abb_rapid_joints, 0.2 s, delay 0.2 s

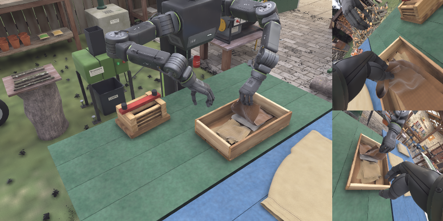R joints 111 77 -113 100 117 -57 -41, 493 -340 230, 0 0 -100, 57 82 0, 34, tips 12 16 105, 18 62 105, 4 63 105, -10 63 102, -23 65 92. L joints 97 -1 -117 60 -42 46 129, 541 -128 158, 0 6 -100, 3 100 6, 0, tips 13 -32 106, 19 -44 106, 5 -42 107, -11 -39 103, -24 -39 92. Torso joints 743. Base. Camera 1135 -944 858, -66 45 -60, 60 80 -6
T_ROB_R: MoveAbsJ [110.9,77.1,-113.3,99.6,117.4,-56.5,-41.4], vmax, fine, tool0;
T_ROB_R: g_MoveTo 33.7;
T_ROB_R: Set_thumb [12.2,16.0,104.9];
T_ROB_R: Set_index [17.9,62.1,105.4];
T_ROB_R: Set_middle [3.6,62.5,105.5];
T_ROB_R: Set_ring [-10.5,62.7,102.4];
T_ROB_R: Set_little [-23.0,64.7,92.0];
T_ROB_L: MoveAbsJ [96.9,-1.3,-116.6,59.9,-42.5,45.6,129.4], vmax, fine, tool0;
T_ROB_L: g_MoveTo 0.0;
T_ROB_L: Set_thumb [13.3,-31.8,106.1];
T_ROB_L: Set_index [18.8,-43.7,106.0];
T_ROB_L: Set_middle [5.4,-42.1,106.9];
T_ROB_L: Set_ring [-10.9,-38.7,102.7];
T_ROB_L: Set_little [-23.5,-39.5,91.9];
Set_torso [742.6];
Set_base [0.0,0.0,0.0];

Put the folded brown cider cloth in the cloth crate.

T_ROB_R: MoveAbsJ [111.0,77.1,-113.3,99.6,117.4,-56.7,-41.4], vmax, fine, tool0;
T_ROB_R: Set_thumb [12.3,15.8,104.9];
T_ROB_R: Set_middle [3.7,62.9,105.4];
T_ROB_R: Set_little [-22.9,64.9,92.0];
T_ROB_L: MoveAbsJ [94.5,12.7,-113.9,72.2,-42.5,40.1,122.8], vmax, fine, tool0;
T_ROB_L: Set_thumb [16.7,-65.5,89.6];
T_ROB_L: Set_index [15.5,-25.3,98.1];
T_ROB_L: Set_middle [4.1,-31.1,100.5];
T_ROB_L: Set_ring [-10.7,-38.0,102.4];
T_ROB_L: Set_little [-23.5,-39.4,91.9];
Set_torso [741.7];
Set_base [-0.1,0.0,0.0];
